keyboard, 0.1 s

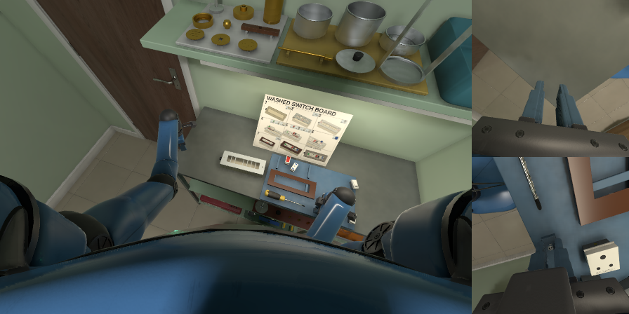R 393 875 178, 0 100 -1, 44 1 90, 16. L -278 809 494, 0 100 0, 30 0 -95, 22. Base. Camera 1752, 0 88 47, 100 0 0

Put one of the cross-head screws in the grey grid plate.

R> x15
